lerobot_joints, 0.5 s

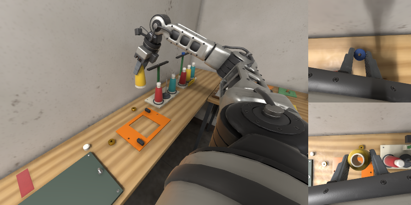R joints 86 81 -64 94 -90 82 3, 482 -453 1042, 49 9 -87, 17 -98 -1, 45. L joints 93 59 -115 67 -72 42 -15, 586 431 827, 45 -13 -88, -29 -96 0, 25. Torso joints 356. Base. Head -52 36. Camera 94 -69 1244, 50 -64 -59, -79 -62 0
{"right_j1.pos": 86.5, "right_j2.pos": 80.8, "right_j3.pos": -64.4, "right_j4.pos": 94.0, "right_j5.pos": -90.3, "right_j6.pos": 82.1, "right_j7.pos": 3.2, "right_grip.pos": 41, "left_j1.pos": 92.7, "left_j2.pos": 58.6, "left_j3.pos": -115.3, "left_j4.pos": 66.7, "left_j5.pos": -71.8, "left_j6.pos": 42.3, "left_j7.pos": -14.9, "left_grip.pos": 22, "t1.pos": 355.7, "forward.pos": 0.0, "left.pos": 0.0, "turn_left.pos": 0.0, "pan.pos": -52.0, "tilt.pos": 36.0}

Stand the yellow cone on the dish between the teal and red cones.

{"right_j1.pos": 85.8, "right_j2.pos": 82.0, "right_j3.pos": -61.3, "right_j4.pos": 68.4, "right_j5.pos": -91.5, "right_j6.pos": 83.7, "right_j7.pos": -16.6, "right_grip.pos": 32, "left_j1.pos": 92.6, "left_j2.pos": 58.6, "left_j3.pos": -115.3, "left_j4.pos": 66.7, "left_j5.pos": -71.8, "left_j6.pos": 42.3, "left_j7.pos": -14.9, "left_grip.pos": 0, "t1.pos": 355.8, "forward.pos": 0.2, "left.pos": 0.1, "turn_left.pos": 0.0, "pan.pos": -52.0, "tilt.pos": 36.0}
